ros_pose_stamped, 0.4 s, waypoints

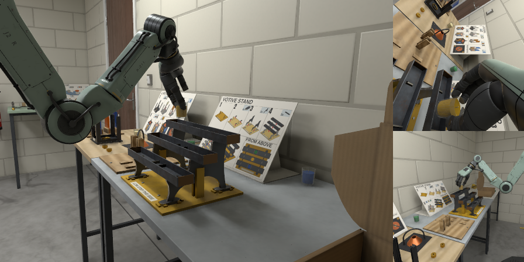R 605 217 250, 41 -5 -91, 17 98 3, 35, tips 20 27 149, 31 81 150, 8 82 150, -13 51 68. Base. Camera 292 -689 329, 37 91 -18, 93 -38 1
pose: {position: {x: 0.6049, y: 0.2169, z: 0.2496}, orientation: {x: 0.087, y: 0.973, z: -0.004, w: 0.213}}
gripper: {position: 0.0352}
thumb: {thumb_x: 0.0199, thumb_y: 0.0273, thumb_z: 0.1486}
index: {index_x: 0.0308, index_y: 0.0813, index_z: 0.1499}
middle: {middle_x: 0.0084, middle_y: 0.0820, middle_z: 0.1503}
ring: {ring_x: -0.0134, ring_y: 0.0508, ring_z: 0.0677}
base: {forward: 0.0000, left: 0.0000, turn_left: 0.000}

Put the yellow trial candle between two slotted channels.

pose: {position: {x: 0.5677, y: 0.1521, z: 0.2209}, orientation: {x: 0.088, y: 0.974, z: -0.009, w: 0.207}}
gripper: {position: 0.0204}
thumb: {thumb_x: 0.0202, thumb_y: 0.0383, thumb_z: 0.1466}
index: {index_x: 0.0300, index_y: 0.0762, index_z: 0.1488}
middle: {middle_x: 0.0082, middle_y: 0.0766, middle_z: 0.1486}
ring: {ring_x: -0.0134, ring_y: 0.0504, ring_z: 0.0680}
